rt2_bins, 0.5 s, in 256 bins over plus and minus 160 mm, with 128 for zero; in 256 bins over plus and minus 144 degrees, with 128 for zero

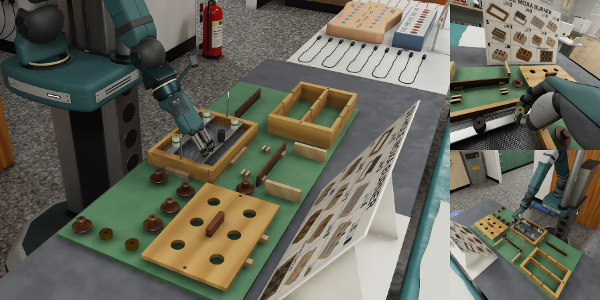R 128 520 72, -36 22 -91, 68 73 -9, 10, tips 15 34 124, 25 59 126, 6 59 125. Base. Camera 975 981 664, -76 -37 -53, -45 89 3

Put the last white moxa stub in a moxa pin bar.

0 128 127 126 128 128 128 208 128 120 129 129 135 129 128 133 128 128 128 128
